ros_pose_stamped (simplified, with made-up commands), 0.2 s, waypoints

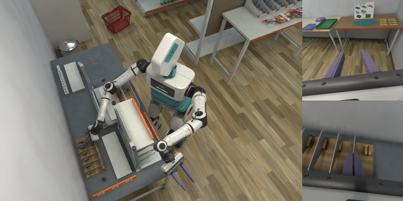R 719 -352 53, 53 -32 -79, -51 -86 0, 2. L 639 482 483, 21 86 -47, 97 -24 0, 54. Base. Camera 955 466 1709, -44 -31 -84, -56 83 -1
right_pose: {position: {x: 0.7193, y: -0.3518, z: 0.0534}, orientation: {x: 0.911, y: -0.251, z: 0.314, w: 0.087}}
right_gripper: {position: 0.0021}
left_pose: {position: {x: 0.6392, y: 0.4822, z: 0.4826}, orientation: {x: -0.674, y: -0.530, z: -0.405, w: 0.318}}
left_gripper: {position: 0.0538}
base: {forward: 0.0000, left: 0.0000, turn_left: 0.000}

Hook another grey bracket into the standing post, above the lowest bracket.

right_pose: {position: {x: 0.7186, y: -0.3520, z: 0.0819}, orientation: {x: 0.912, y: -0.245, z: 0.318, w: 0.085}}
right_gripper: {position: 0.0001}
left_pose: {position: {x: 0.6390, y: 0.4821, z: 0.4825}, orientation: {x: -0.675, y: -0.529, z: -0.406, w: 0.317}}
